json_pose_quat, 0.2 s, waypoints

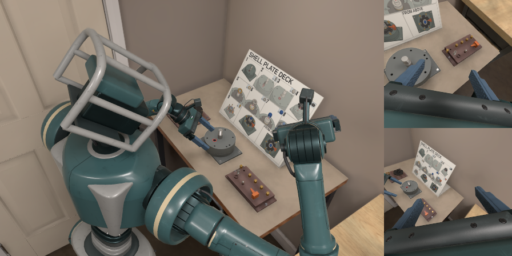R 350 -359 505, 83 25 -49, 47 -80 38, 110. L 452 1 161, 32 -68 -65, -90 -43 0, 95. Base. Camera -273 -513 1037, 57 46 -68, 63 -78 -1
{"right": {"position": [0.350, -0.359, 0.505], "rotation": [0.040, 0.804, 0.318, 0.502], "gripper": 0.110}, "left": {"position": [0.452, 0.001, 0.161], "rotation": [0.223, 0.769, -0.486, 0.351], "gripper": 0.095}, "base": [0.000, 0.000, 0.000]}

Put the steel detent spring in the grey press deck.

{"left": {"position": [0.456, -0.029, 0.144], "rotation": [0.221, 0.771, -0.483, 0.352], "gripper": 0.055}}
